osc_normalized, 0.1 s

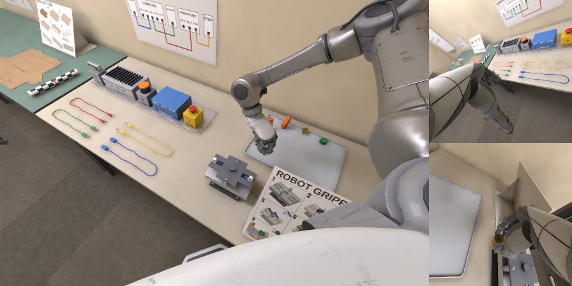R 449 -309 162, 1 -1 -100, -95 -32 0, 17, tips 16 34 133, 26 68 135, 6 67 135, -11 47 60. L 473 398 372, 0 0 -100, -100 0 0, 104, tips 9 10 133, 25 -112 135, 6 -113 135, -11 -113 131. Base. Camera 125 -22 729, 56 -18 -81, -30 -95 0

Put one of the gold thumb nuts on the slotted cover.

[-0.054, 0.135, 0.019, 0.003, -0.005, 0.256, 0.95, 0.000, 0.000, 0.000, 0.000, 0.000, 0.000, 0.000, 0.000, 0.000, 0.000, 0.000, 0.000, 0.000, 0.000, 0.000, 0.000, 0.000, 0.000, -1.00, 0.000, 0.000, 0.000, 0.000, 0.000, 0.000, 0.000, 0.000, 0.000, 0.000, 0.000, 0.000, 0.000, 0.000, 0.000]
